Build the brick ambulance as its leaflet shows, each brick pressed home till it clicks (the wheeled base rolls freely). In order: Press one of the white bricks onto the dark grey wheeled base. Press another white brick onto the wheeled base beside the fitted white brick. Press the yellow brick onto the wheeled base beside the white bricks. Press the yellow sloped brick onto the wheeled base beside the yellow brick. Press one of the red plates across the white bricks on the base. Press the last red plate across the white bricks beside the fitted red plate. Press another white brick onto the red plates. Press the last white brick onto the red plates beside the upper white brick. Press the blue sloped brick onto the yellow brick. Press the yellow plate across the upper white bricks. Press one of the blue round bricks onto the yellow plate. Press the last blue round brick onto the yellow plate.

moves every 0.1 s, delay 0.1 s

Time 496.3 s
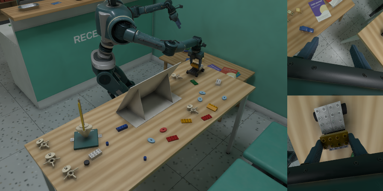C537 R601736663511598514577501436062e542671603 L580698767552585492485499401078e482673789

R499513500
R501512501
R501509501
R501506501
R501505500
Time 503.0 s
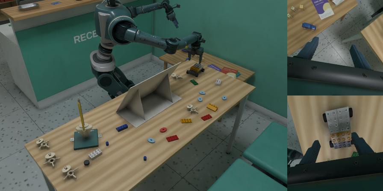C537 R598729672509598515583501444079e546668607 L570698773552585496493499400078e467673787

B482481565
B481480569
B480479571
B481479569
B482480566
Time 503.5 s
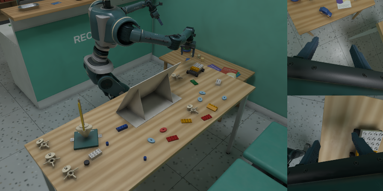C537 R586729698505599516594500467079e552668623 L532698789552585509519499402078e428673775

B484483558
B487487547
B490490535
B494494522
hold
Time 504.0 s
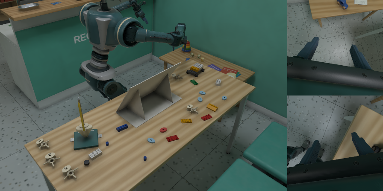C537 R573729714502598517599500485079e554668633 L503698793549585519537499407078e406674763

hold
hold
hold
hold
hold
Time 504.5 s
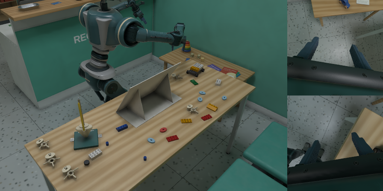C537 R572729715502598517599500486079e554668633 L502698793549585519537499407078e406673763

R503500484500501500500
R507500468501502500500
R510500457501504500500
R511500451501505500500
R511500449502505500500
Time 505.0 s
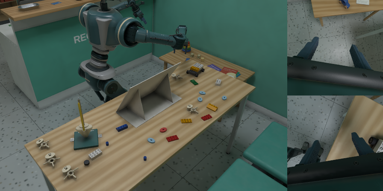C537 R576729697504598519598500480079e558667614 L502698793549585519537499407078e406673763

R511500449502505500500
R511500448501506500500
R511500449501506500500
R511500448501505500500
R511500450502505499500
